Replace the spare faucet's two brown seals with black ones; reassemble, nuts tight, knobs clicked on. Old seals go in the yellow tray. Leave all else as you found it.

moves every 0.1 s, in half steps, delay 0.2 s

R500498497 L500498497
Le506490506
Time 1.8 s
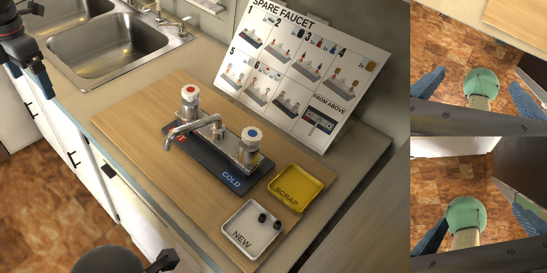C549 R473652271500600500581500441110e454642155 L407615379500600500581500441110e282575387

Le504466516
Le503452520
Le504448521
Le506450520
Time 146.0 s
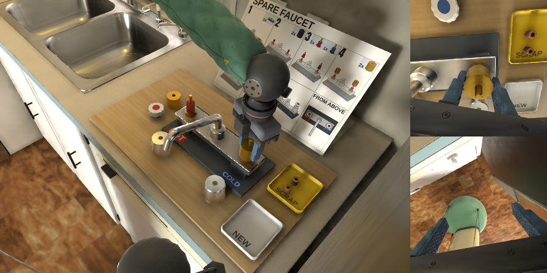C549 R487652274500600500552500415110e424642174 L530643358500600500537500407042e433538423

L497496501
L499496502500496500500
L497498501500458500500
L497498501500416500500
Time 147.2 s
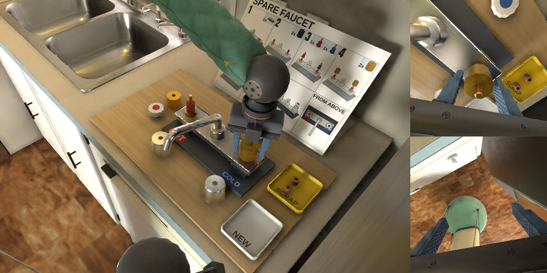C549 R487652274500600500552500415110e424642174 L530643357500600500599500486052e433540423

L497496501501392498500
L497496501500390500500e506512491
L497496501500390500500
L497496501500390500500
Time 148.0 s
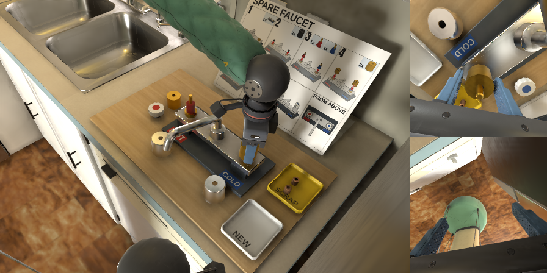C549 R487652274500600500552500415110e424642174 L530643357500600500496500600052e431545424

L497496501501392498500
L496498500500392500500
L496498500500392500500
L498496499500392500500e504516491
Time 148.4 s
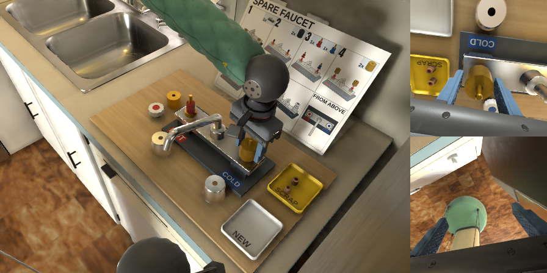C549 R487652274500600500552500415110e424642174 L530643358500600500430500571052e430547424

L498496499500394500479
L498498499500428500500
L496498500500472500500
hold
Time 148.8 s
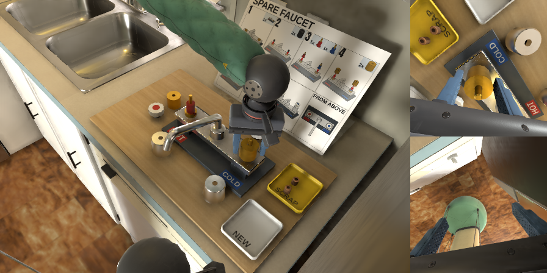C549 R487652274500600500552500415110e424642174 L530643357500600500400500498052e429550424

L496496500500502500500
L496496500500538500500
L496496500500582500500
L497496501500604500500
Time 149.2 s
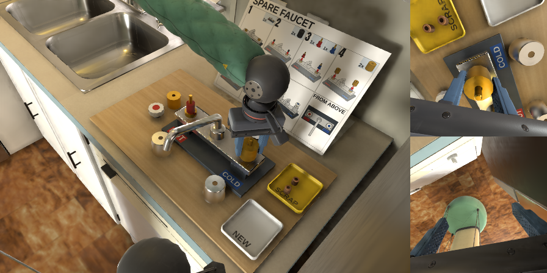C549 R487652274500600500552500415110e424642174 L530643357500600500401500489042e429550424

L497496501500608500500e513488490
L497496501500610500500
L498496499500610500500
L498496499500608500500
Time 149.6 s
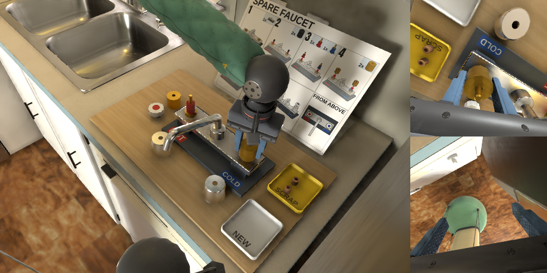C549 R487652274500600500552500415110e424642174 L530643357500600500422500562042e430547424

L498496499500608500500
L498496499500610500500
L498496499500612500500e513490490
L499496497500610500500
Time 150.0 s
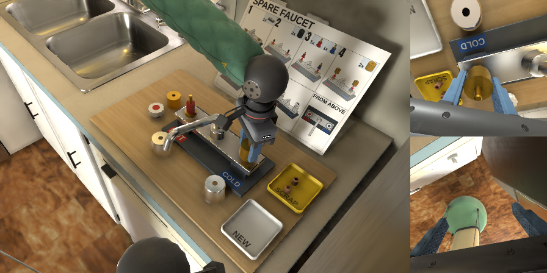C549 R487652274500600500552500415110e424642174 L530643358500600500493500600042e430545424

L499496497500612500500
L499496497500608500500
L499496497500608500500
L498496495500610500500
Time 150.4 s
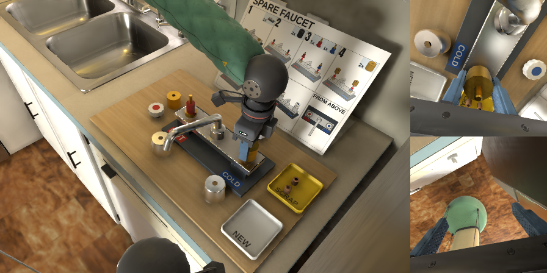C549 R487652274500600500552500415110e424642174 L530643358500600500561500579042e431542424

L498496495500610500500
L498496495500608500500e514496486
L498496495500608500500
L496496494500608500500
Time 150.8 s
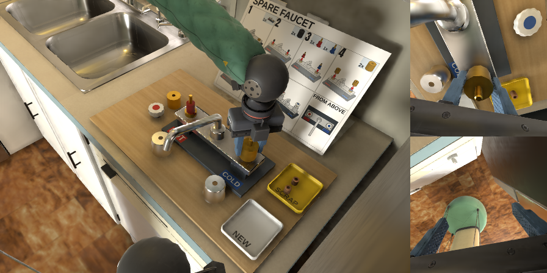C549 R487652274500600500552500415110e424642174 L530643358500600500600500509042e432541424

L495496496500610500500
L495496496500610500500
L495496496500610500500
L495496496500608500500
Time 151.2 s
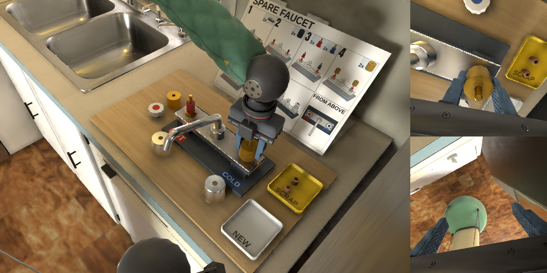C549 R487652274500600500552500415110e423642174 L530644358500600500566500425042e433539423

L495496496500576500500e512500487
L494496498500532500500
hold
L494496498
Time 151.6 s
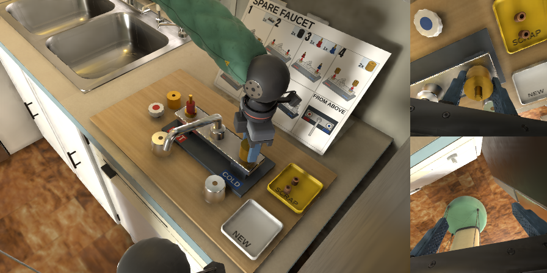C549 R487652274500600500552500415110e423642174 L530644358500600500508500400042e433538423

L496496500500500500500
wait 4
L497496501500500500500
hold
hold
hold
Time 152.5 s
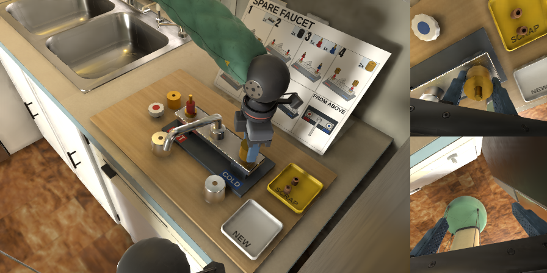C549 R487652274500600500552500415110e424642174 L530644358500600500506500400042e433538423

L496496500500500500510
hold
L494496498500498500500
hold
L496496500500482500500
L497496501500442500500
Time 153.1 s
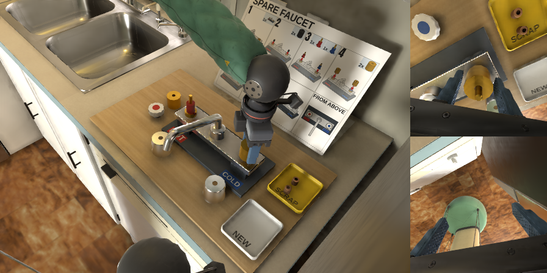C549 R487652274500600500552500415110e424642174 L530644358500600500507500400052e433538423

L497498501501406498500
L498498499501392498500
L496496500500388500500
L496496500500390500500e506512491
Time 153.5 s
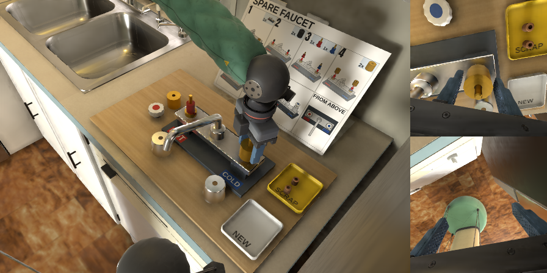C549 R487652274500600500552500415110e424642174 L530643358500600500554500416052e433539423

L496498500500392500500
L497498501500392500500
L496498500500388500500
L498496499499390497500e505512493
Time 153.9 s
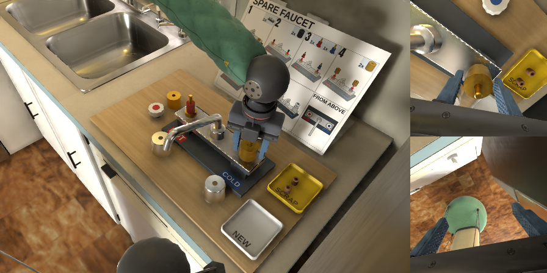C549 R487652274500600500552500415110e424642174 L530643358500600500598500483052e432540423

L497496501499390497500
L497496501500392500500
L496498500500392500500
L497498501500390500500
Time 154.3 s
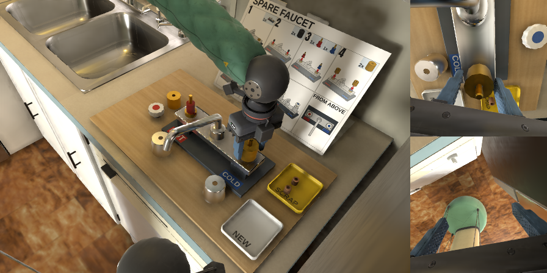C549 R487652274500600500552500415110e424642174 L530643357500600500585500553052e432541424

L497496501500388500500
L496496500500390500500e506512491
L496498500500390500500
L497498501501390498500
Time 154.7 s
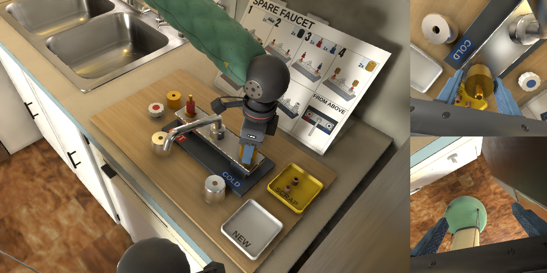C549 R487652274500600500552500415110e424642174 L530643357500600500508500600052e431544424

L496498500500392500500
L497496501500390500500
L497496501500392500500
L496498500500390500500e503514493
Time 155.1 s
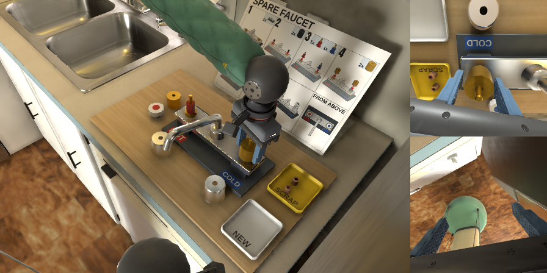C549 R487652274500600500552500415110e424642174 L530644357500600500439500579052e430546424

L496498500500390500500
L498496499500404500479
L498496499500444500500
L497496501
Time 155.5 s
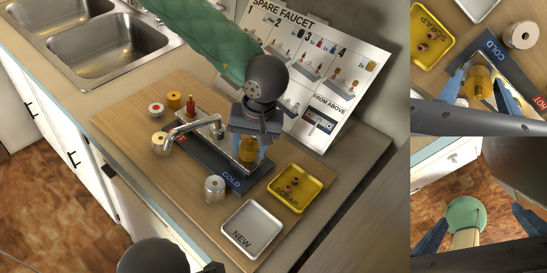C549 R487652274500600500552500415110e424642174 L530643358500600500400500510052e429548424

hold
L497496501500514500500
L497496501500556500500
L497496501501594498500
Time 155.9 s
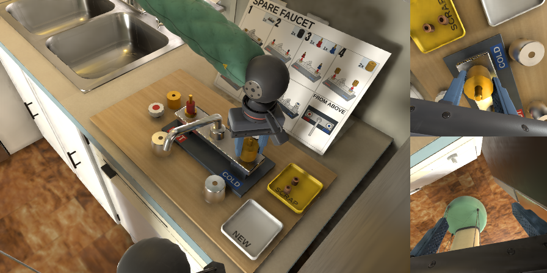C549 R487652274500600500552500415110e424642174 L530644357500600500401500485042e429550424

L497496501501608498500
L497496501500610500500
L497496501501610498500e515488489
L498496499501610498500
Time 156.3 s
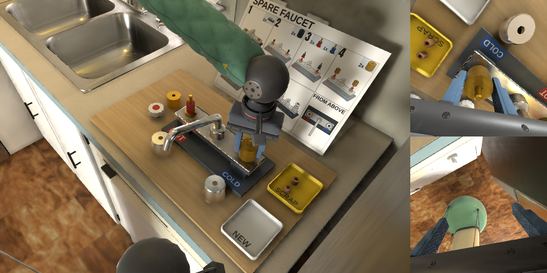C549 R487652274500600500552500415110e424642174 L530644358500600500409500543042e429548424

L498496499500610500500
L498496499500610500500
L498496499500612500500
L498496499500608500500
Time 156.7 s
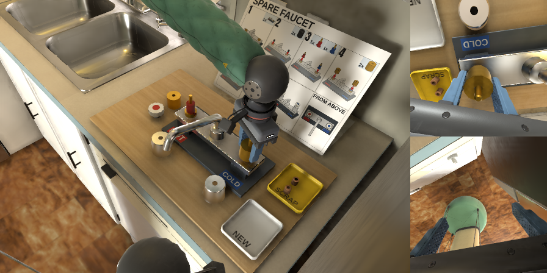C549 R487652274500600500552500415110e424642174 L530644358500600500469500595042e431545424

L498496499500610500500
L499496497500612500500e511494489
L499496497500610500500
L499496497500610500500
